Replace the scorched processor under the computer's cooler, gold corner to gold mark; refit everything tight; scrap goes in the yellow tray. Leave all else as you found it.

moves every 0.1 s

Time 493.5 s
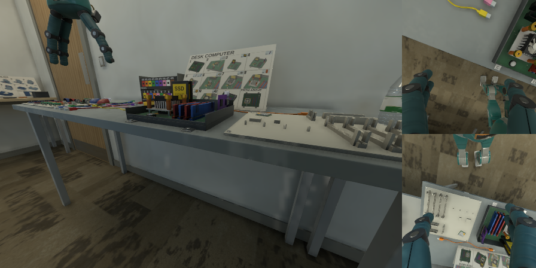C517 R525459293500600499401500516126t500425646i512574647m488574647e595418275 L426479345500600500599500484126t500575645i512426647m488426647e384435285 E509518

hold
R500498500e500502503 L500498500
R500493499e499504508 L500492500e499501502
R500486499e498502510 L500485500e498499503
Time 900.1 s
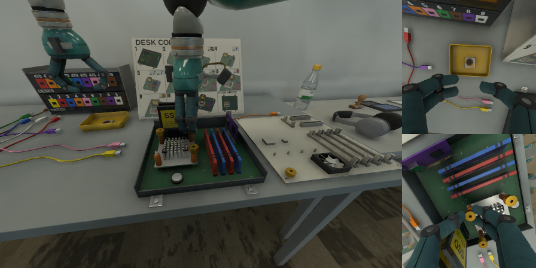C533 R494542321500600500481500402010t500486646i512513646m488513647e565472300 L417527352498600509598500520033t500526630i512476631m488475631e404467273 E492533

R501500499500554500500i500491496
R501499499500556500500i500491497
R501499499500556501500t500513494i500490497m500490496e502501500
R501499499500556501500t500515493i500489496m500488495
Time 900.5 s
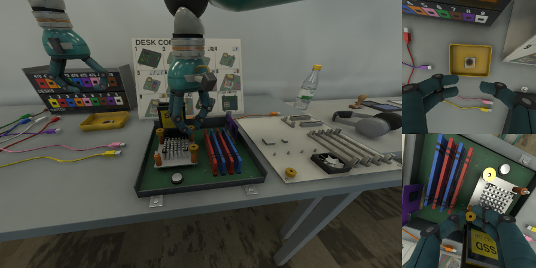C533 R495542321500600500411500455008t500487645i512512646m488513646e566473300 L417528352498600508598500520033t500526630i512476631m488475631e404467273 E492533

R500499499500556500500t500516493i500488495
R500500499500553500500t500512495i500491497m500490497
R500499499500534500500t500504499i500497499m500497499
R500499500500509500500t500499500i500501500m500501500
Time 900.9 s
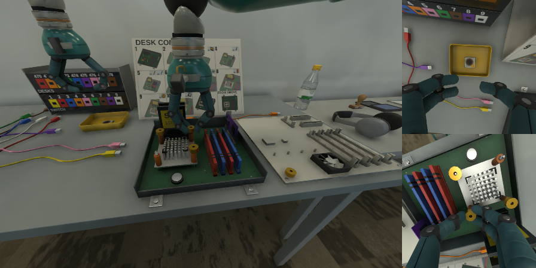C533 R495542320500600500401500514010t500486646i512513647m488513647e566475299 L417527352498600509598500520033t500526630i512476631m488475631e404467273 E492533

R500500501500479500500t500498500i500502500m500502500e500495501
R500500501500456500500t500497500i500503500m500503500
R500500501500445500500t500496500i500504500m500504500
R500500501500444500500
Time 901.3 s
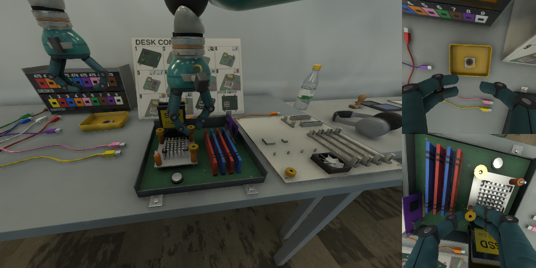C533 R495542321500600500408500462016t500483646i512516647m488516647e566473300 L417527352498600509598500520033t500526630i512476631m488475631e403467273 E492533

R499500501500444499500
R499500501500443499500e498495501
R499500500500444500500
R499500500500447500500t500505500i500495500m500495500
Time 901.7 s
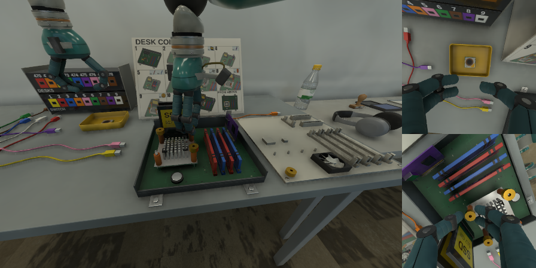C533 R494541321500600500475500403020t500481646i512518647m488518647e565472300 L417527352498600508598500520033t500526630i512476631m488475631e403467273 E492533

R499500500500466500500t500506500i500494500
R500500500500487500500t500506500i500494500m500494500
R500500500i500494500m500494500
Rt500504499i500497499m500497499
Rt500510496i500493497m500493497
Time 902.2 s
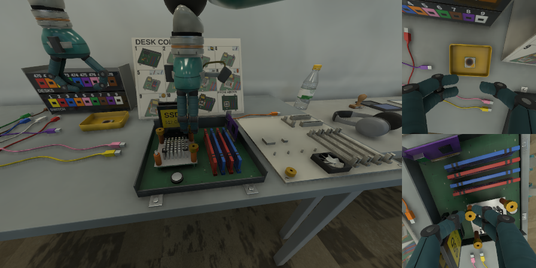C533 R494541321500600500495500400011t500485646i512513648m488513648e565472300 L417527352498600509598500520033t500526630i512476631m488475631e403467273 E492533

Rt500517492i500488494m500489494
Rt500518491i500487494m500487494
Rt500518491i500487494m500487494
R500500500500504500500m500487495
R500500499500523500500
R501499499500544500500e500499500
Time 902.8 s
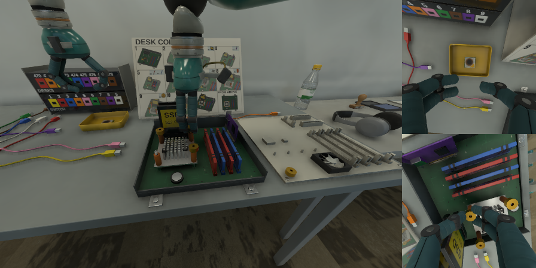C533 R494541321500600500489500401008t500487645i512512646m488512646e565472300 L417527352498600509598500520033t500526630i512476631m488475631e403467273 E492533

R501499499500554500500
R501500499500557500500
R501500499500556501500
R500499499500556501500e501500500
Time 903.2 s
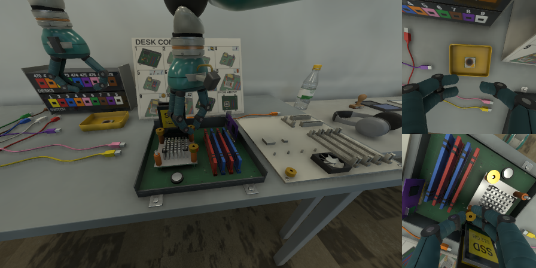C533 R495542321500600500416500447008t500487645i512512646m488512646e566474300 L417527352498600509598500520033t500526630i512476631m488475631e403467273 E492533

R500500499500556500500
R500500499500553500500t500513494i500490496m500490496
R500499499500533500500t500505498i500497499m500497499
R500499500500509500500t500499500i500501500m500501500
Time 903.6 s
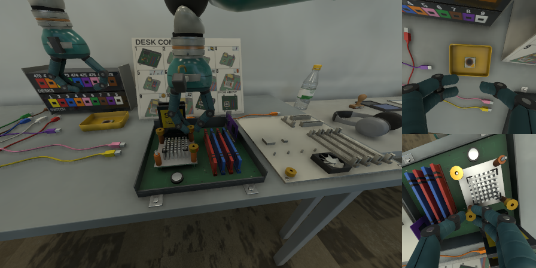C533 R495542320500600500401500513009t500487645i512512647m488513647e566474300 L417527352498600509598500520033t500526630i512476631m488475631e403467273 E492533

R500500501500479500500t500498500i500502500m500502500
R500500501500456500500t500497500i500503500m500503500
R500500501500446500500t500496500i500504500m500504500e499495500
R500500501500444499500t500496500i500504500m500505500
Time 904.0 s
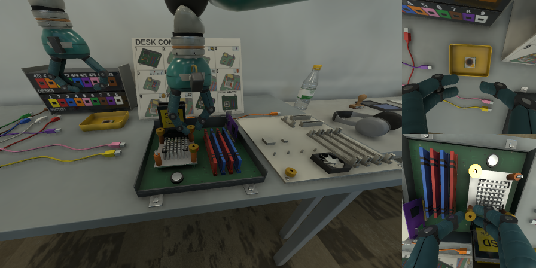C533 R495541321500600500404500472015t500484646i512515647m488516647e566473300 L417527352498600509598500520033t500526630i512476631m488475631e403467273 E492533

R499500501500443499500m500503500
R499501500500443500500i500501500m500501500
R499500500500444500500
R499499500500448500500t500505500i500495500m500495500e499495501
